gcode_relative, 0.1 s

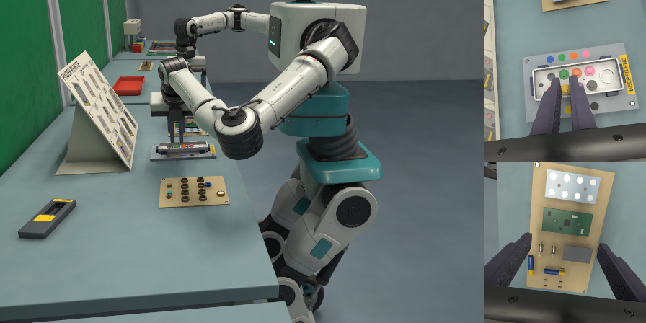R 401 -279 880, 1 0 -100, 100 6 1, 98. L 421 9 855, 4 -54 -84, -100 -6 -1, 13. Base. Camera 334 1197 1252, -8 -93 -37, -100 8 2

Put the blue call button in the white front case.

T2 G91 G1 X-8.2 Y17.9 Z2.5 A0.1 B-0.5 C0.1 S19.9
